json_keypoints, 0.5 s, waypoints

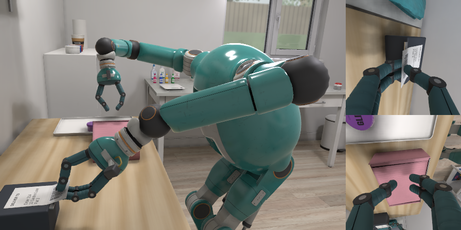R 477 -101 132, -6 35 -94, -99 8 9, 23, tips 0 -21 146, 12 19 147, -12 19 147. L 632 407 86, 79 -7 -61, 60 -5 80, 0, tips 0 9 145, 12 -6 146, -12 -7 146. Base. Camera 595 982 402, -31 -91 -27, -95 31 4
{"right": {"points": [484.4, -142.7, 244.0, 498.6, -102.9, 129.6, 456.1, -99.6, 133.5], "thumb": [0.0, -20.7, 145.5], "index": [11.5, 19.3, 146.7], "middle": [-11.5, 19.2, 146.9]}, "left": {"points": [536.7, 415.8, 159.0, 637.9, 406.9, 94.4, 625.9, 407.9, 78.4], "thumb": [0.0, 8.7, 144.5], "index": [11.5, -6.3, 145.6], "middle": [-11.5, -6.5, 145.6]}, "base": [0.0, 0.0, 0.000]}

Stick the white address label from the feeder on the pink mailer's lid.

{"right": {"points": [484.2, -142.9, 244.3, 498.2, -103.0, 130.0, 456.3, -99.8, 133.8], "thumb": [0.0, -20.4, 145.7], "index": [11.5, 19.3, 146.3], "middle": [-11.5, 19.6, 146.2]}, "left": {"points": [521.7, 398.9, 239.9, 622.5, 390.9, 174.6, 609.9, 391.9, 158.3], "thumb": [0.0, 2.2, 141.8], "index": [11.5, -1.3, 143.6], "middle": [-11.5, -2.2, 144.1]}, "base": [0.2, -0.4, 0.001]}
